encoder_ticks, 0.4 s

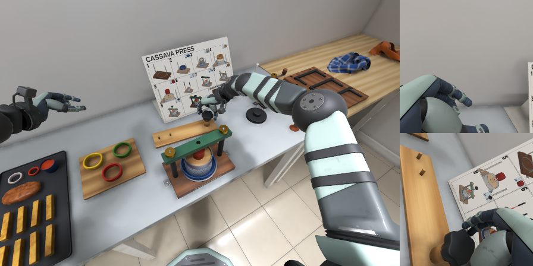R joints 106 14 45 56 18 -32 -71, 663 -89 81, -2 0 -100, 63 77 -1, 63, tips 13 2 104, 20 77 105, 5 77 106, -8 33 55. L joints 144 81 51 116 41 12 -2, 551 313 271, 49 -66 -57, -81 -59 -1, 20, tips 13 -17 105, 13 -62 106, 6 -36 62, -8 -34 55. Torso joints 757. Base. Head -5 50. Camera 131 -6 606, 63 -6 -77, -9 -100 0
3251,2208,2558,2681,2258,1685,1239,63,13,2,104,20,77,105,5,77,106,-8,33,55,3682,2966,2633,3373,2518,2182,2027,20,13,-17,105,13,-62,106,6,-36,62,-8,-34,55,757,0,0,2048,1988,2619

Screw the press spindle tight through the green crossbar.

3250,2207,2558,2679,2258,1684,1239,52,13,8,104,20,72,105,5,72,106,-8,34,54,3682,2966,2633,3372,2518,2182,2027,20,13,-17,104,13,-62,106,6,-36,61,-8,-34,55,757,0,0,2048,1989,2619
